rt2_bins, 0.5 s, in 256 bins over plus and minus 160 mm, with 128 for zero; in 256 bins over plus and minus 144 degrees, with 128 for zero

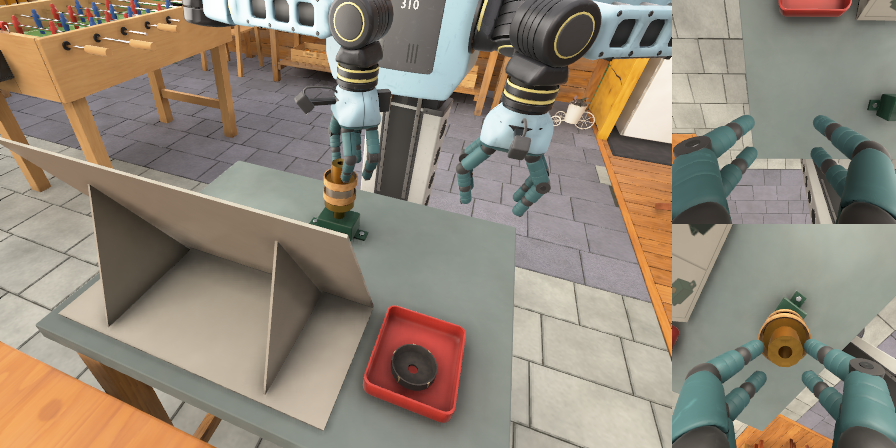R 393 56 140, -1 -1 -100, -74 -67 1, 38, tips 18 -27 131, 19 27 131, -19 27 131, -19 -27 131. L 385 283 153, 0 0 -100, 10 -100 0, 56, tips 19 36 131, 19 -37 131, -19 -36 131, -19 37 131. Base. Camera 900 278 458, -70 -34 -63, -46 89 3

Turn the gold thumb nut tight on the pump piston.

0 127 113 128 129 128 185 169 128 128 128 128 128 128 128 128 128 128 128 128 128 128 128 128 128 128 125 128 128 128 128 128 128 128 128 128 128 128 128 128 128 128
